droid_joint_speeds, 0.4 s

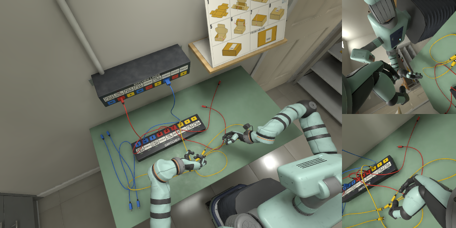R joints 106 48 -62 125 -136 82 -28, 473 80 957, 8 92 -38, 60 -35 -72, 13, tips 14 21 91, 14 58 91, 5 36 63. L joints 108 111 -71 109 -33 87 14, 454 252 1074, 56 -66 -50, 77 64 0, 13, tips 14 -21 91, 15 -57 92, 5 -37 63. Torso joints 106. Base. Camera 319 417 1806, 43 -18 -88, -43 -90 -3

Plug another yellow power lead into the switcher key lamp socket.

[0.27, -0.29, -0.50, -0.20, -0.43, -0.29, -0.80, 0.83, 0.000, 0.000, 0.000, 0.000, 0.000, 0.000, 0.000, 0.000, 0.000, 0.00, 0.00, 0.00, 0.00, 0.00, 0.00, 0.00, 0.83, 0.000, 0.000, 0.000, 0.000, 0.000, 0.000, 0.000, 0.000, 0.000, 0.000, 0.000, 0.000, 0.000]
